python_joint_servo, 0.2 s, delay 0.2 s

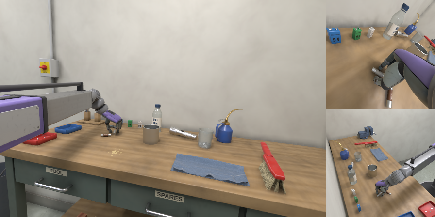R joints -15 91 299 -35 -77 88, 893 130 16, 15 9 -98, 42 -91 -1, 10, tips 15 27 122, 15 68 123, 6 36 87, -8 31 79, -18 32 71. Torso joints 583. Camera 70 -331 310, 96 22 -16, 23 -97 7
arm.servo_j([-0.268, 1.584, 0.299, -0.611, -1.342, 1.537])
arm.gripper.move(0.010)
arm.move_thumb(0.015, 0.027, 0.122)
arm.move_index(0.015, 0.068, 0.123)
arm.move_middle(0.006, 0.036, 0.087)
arm.move_ring(-0.008, 0.031, 0.079)
arm.move_little(-0.018, 0.032, 0.071)
torso.move(0.583)

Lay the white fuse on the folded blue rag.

arm.servo_j([-0.268, 1.580, 0.299, -0.612, -1.339, 1.539])
arm.gripper.move(0.002)
arm.move_thumb(0.015, 0.034, 0.122)
arm.move_index(0.016, 0.062, 0.122)
arm.move_ring(-0.008, 0.031, 0.078)
